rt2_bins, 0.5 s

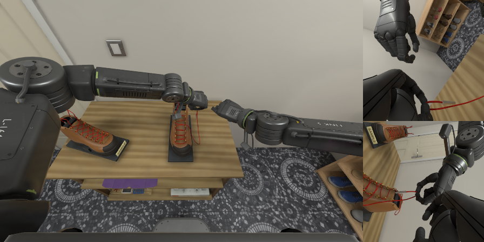R 499 -158 328, 71 -6 -70, 37 88 30, 6, tips 15 26 90, 15 53 92, 5 36 62, -8 33 56, -18 33 50. L 540 -70 308, 43 0 -90, -8 100 -4, 0, tips 15 -32 91, 16 -43 92, 6 -38 54, -8 -35 48, -18 -34 44. Base. Head 0 50. Camera 131 -2 718, 64 0 -77, 0 -100 0

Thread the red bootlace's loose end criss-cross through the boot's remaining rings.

0 126 146 112 80 76 146 235 128 128 128 128 128 128 128 128 128 128 128 128 128 128 128 129 128 125 141 197 139 254 128 128 128 128 128 128 128 128 128 128 128 128 128 128 128 128 128 128 128 128
